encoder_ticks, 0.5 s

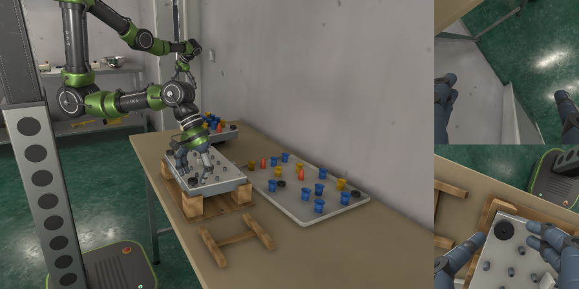R joints 48 -16 119 -13 -70 -160, 281 -478 131, -6 6 -100, -38 92 8, 53, tips 0 -37 146, 12 34 147, -12 34 147. L joints 16 48 40 -35 -109 -62, 647 449 193, 0 0 -100, -77 64 1, 126, tips 0 75 145, 12 -74 147, -12 -74 147. Torso joints 797. Base. Camera -23 -1156 535, 45 80 -38, 87 -49 1
2594,1870,3401,1895,1248,227,53,0,-37,146,12,34,147,-12,34,147,2234,2597,2501,1652,804,1346,126,0,75,145,12,-74,147,-12,-74,147,797,0,0,2048

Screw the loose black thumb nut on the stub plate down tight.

2547,1895,3407,1765,1040,608,110,0,-64,145,12,63,147,-12,63,147,2234,2596,2502,1652,804,1346,126,0,75,145,12,-74,147,-12,-74,147,797,0,0,2048
